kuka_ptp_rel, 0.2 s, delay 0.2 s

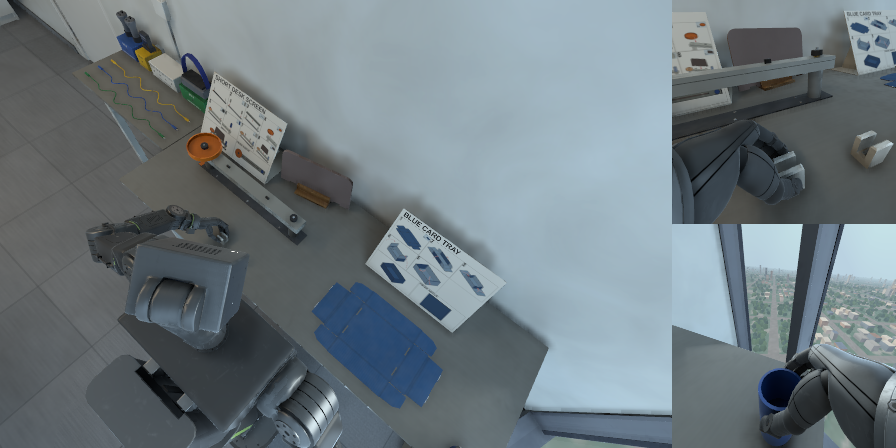R joints -21 34 38 64 35 -23 57, 288 -700 77, 57 2 -82, 4 -100 0, 48, tips 13 6 105, 18 66 105, 3 68 106, -10 62 102, -23 65 91. L joints -20 53 -12 67 138 -41 -63, 313 418 29, -3 -57 -82, -100 5 0, 24, tips 14 -20 104, 18 -57 106, 3 -57 105, -11 -55 103, -24 -54 92. Torso joints 851. Base. Camera 62 -185 1251, 43 22 -87, 63 -77 12

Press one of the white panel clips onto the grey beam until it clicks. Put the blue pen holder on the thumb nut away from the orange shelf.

R: PTP_REL {A1 -0.67, A2 -0.20, A3 0.96, A4 1.92, A5 -0.65, A6 -1.46, A7 0.65}
R: GRIP(30.5)
R: SET_thumb({thumb_x 0.3, thumb_y 1.9, thumb_z -1.0})
R: SET_index({index_x 0.1, index_y -2.9, index_z -1.2})
R: SET_middle({middle_x -0.1, middle_y -2.5, middle_z -1.1})
R: SET_ring({ring_x 0.5, ring_y -1.4, ring_z -0.5})
R: SET_little({little_x 0.0, little_y -1.7, little_z -0.1})
L: PTP_REL {A1 -1.40, A2 1.11, A3 0.66, A4 1.99, A5 0.37, A6 0.76, A7 0.87}
L: GRIP(9.1)
